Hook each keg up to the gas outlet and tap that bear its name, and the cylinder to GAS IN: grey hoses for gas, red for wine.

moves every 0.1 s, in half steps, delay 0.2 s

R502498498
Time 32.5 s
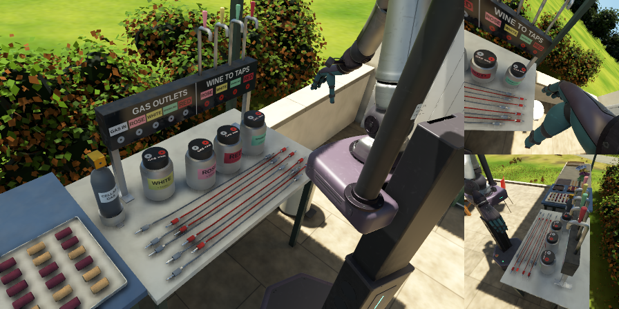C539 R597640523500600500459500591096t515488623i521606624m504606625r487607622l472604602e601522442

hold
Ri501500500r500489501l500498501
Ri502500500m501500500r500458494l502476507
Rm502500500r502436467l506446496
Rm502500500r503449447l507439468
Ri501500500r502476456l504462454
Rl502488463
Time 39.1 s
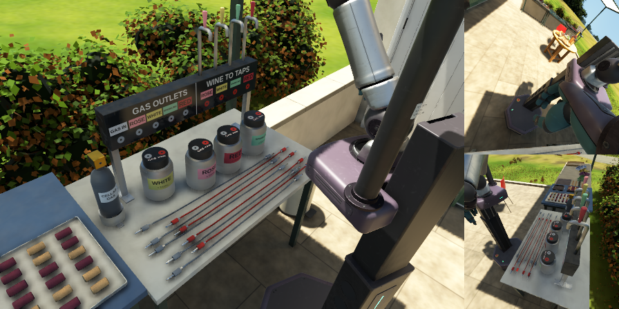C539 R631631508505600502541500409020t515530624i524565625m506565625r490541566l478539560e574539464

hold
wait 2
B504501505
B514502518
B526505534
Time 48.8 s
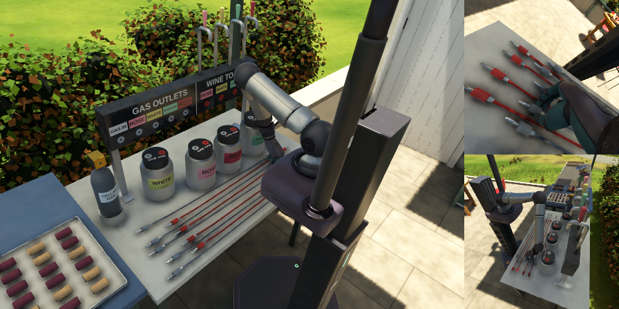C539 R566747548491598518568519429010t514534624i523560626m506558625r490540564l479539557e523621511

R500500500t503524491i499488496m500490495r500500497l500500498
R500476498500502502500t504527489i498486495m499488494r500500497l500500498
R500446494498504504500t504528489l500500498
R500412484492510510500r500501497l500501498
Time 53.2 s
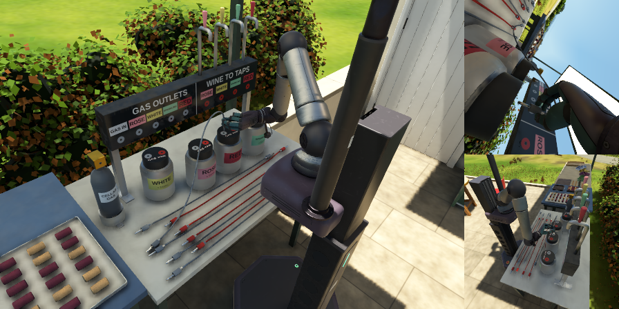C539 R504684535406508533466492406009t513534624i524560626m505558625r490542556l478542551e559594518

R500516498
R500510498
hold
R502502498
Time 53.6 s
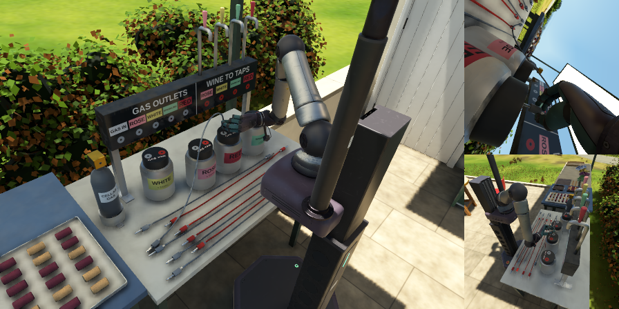C539 R504687535406508533466490407009t513534624i524560626m505558625r490542556l478542551e558598520

hold
hold
hold
R500500498
R500502498
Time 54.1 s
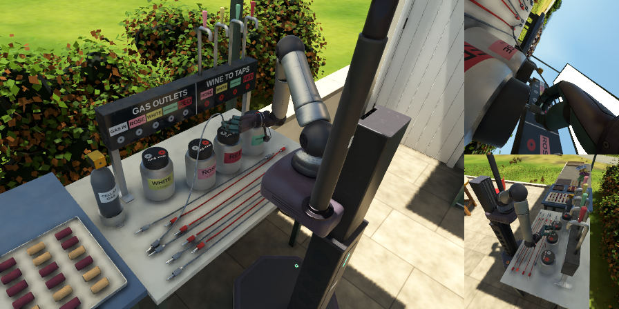C539 R504688535406508533466490407009t513534624i524560626m505558625r490542556l478542551e558598520

R502508498
R502514498
R502520498
R502522500
R502526500498502500500
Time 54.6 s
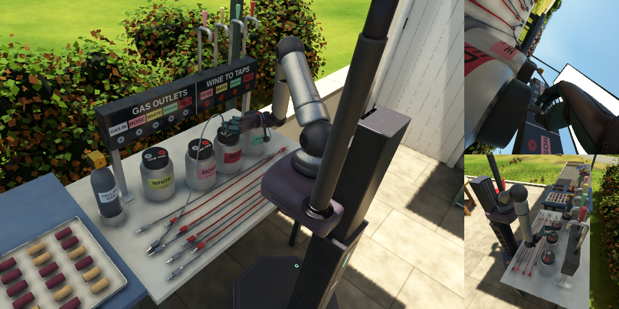C539 R504689535406508533466490406009t513535624i524560626m505558625r490542556l478542551e558600521

R502530502496502500500
R500528502
R500530502496500500500
R500532502
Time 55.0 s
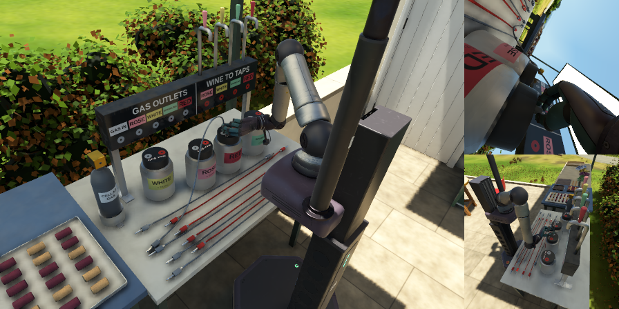C539 R505691535406507533466488407009t511535624i524560626m505558626r490542556l478542551e559603523

R500532502
hold
R500516502
hold
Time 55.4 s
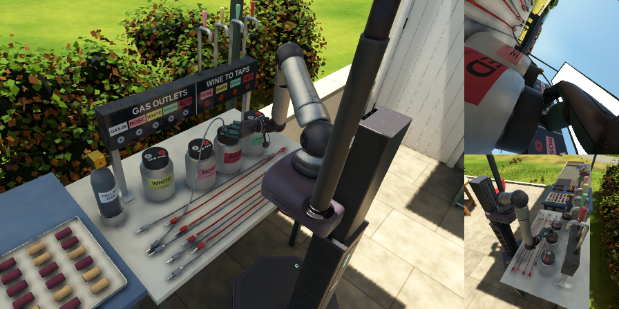C539 R505694535406507533466486407009t510535624i524560626m504559626r490542556l478542551e559606524

hold
R498500500
R498490500
R498490500
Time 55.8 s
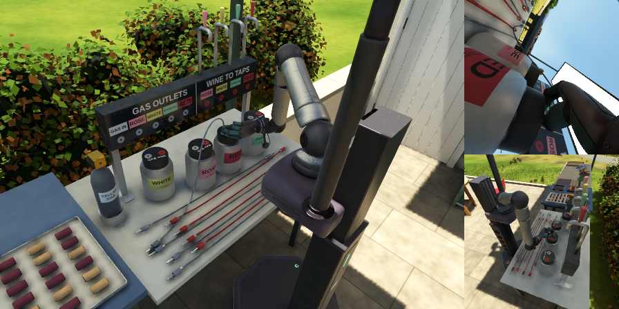C539 R505695535406506533466486407009t510535624i524560626m504559626r490542556l478542551e559607525

hold
hold
R498494500
hold
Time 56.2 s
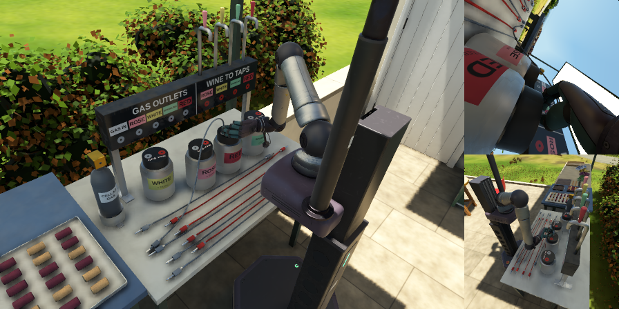C539 R505694535406508533466486407009t512535624i525560626m505559626r490542556l478542551e559605524

hold
R498496500t505525490i497487495m500488494r500500501
R498498500t504512496i498495498m500495497r500500503l500499501
Rt503498499i499503499m501504499r500498508l500499504
Rt503493500i500506500m501507500r500499506l501498505
Rt503492500i500506500m501507500r500499503
Rt502493501r500500502l500500502
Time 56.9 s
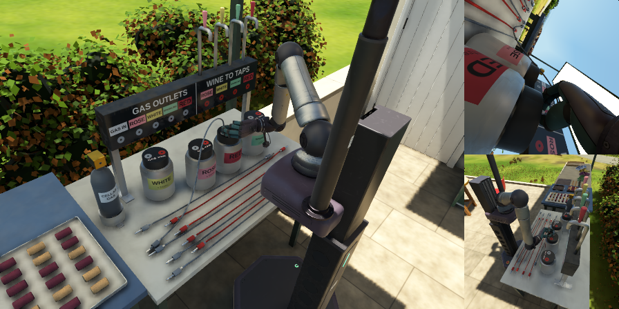C539 R505694535406508533466487407011t513534624i524561625m506560625r490542559l478541552e559605524

Rt500498500i500501500m500501500r500500502l500500502
hold
R506496496t500505500i499498500m500499500r500499502l501499503
R514492494t501513497i499495498m500495498r500500499l501500501
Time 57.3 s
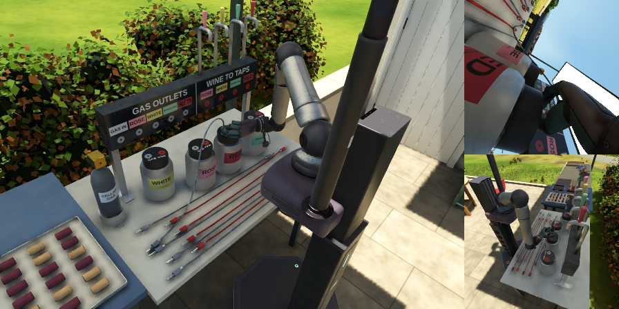C539 R504694535406508533466487407025t516527624i524567625m507566625r490541564l478540557e559605524

R524486490t500504499i499497499m500498499r500500501l501500501e504488496
R536480486t501511497i499494499m499494498r500500498l500500499e508482494
R552472480498498496500t500509497i500495499m499495499r500500497l500500497
R568464476498492490500t501510497i500495499m500495499e538452482
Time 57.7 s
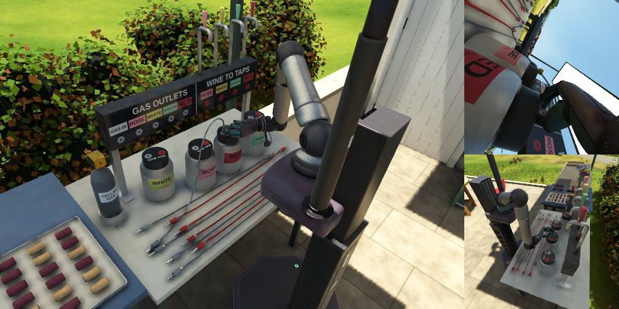C539 R507693535406508533466487407013t516534623i523563624m506563624r490541565l479540559e560604523

R580462474498486480500t499490503i501505501m501504502r500500502l500500502e544438474
R586466474498480472500i501506502r500499503l500500502
R582474480498474466500r500500502
R574484486498472462500r500500501l501500501
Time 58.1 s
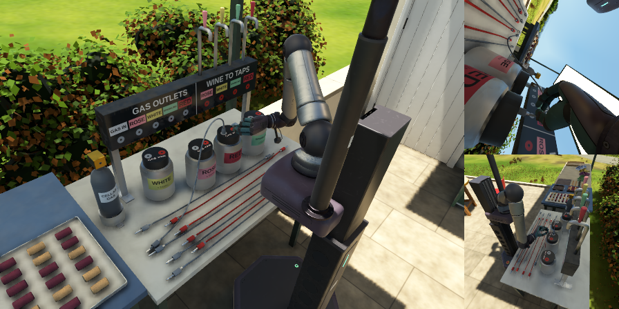C539 R518688531405515529469488406008t516538622i523561624m506561624r490540564l478539558e564597521

R566492494500472460500
R562500500502472460500t500499500r500500501
R560504508504472460500
R558510514504472460500
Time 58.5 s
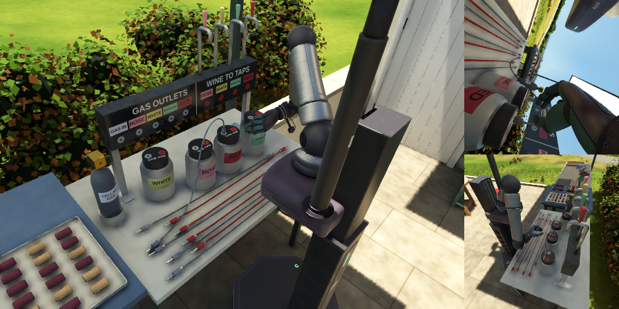C539 R530686528407535515482492402019t515530624i524564625m507564625r490540566l479539559e565588515

R556514522506472460500
R554518528508472460500
R554520534510472460500
R554524538512472460500
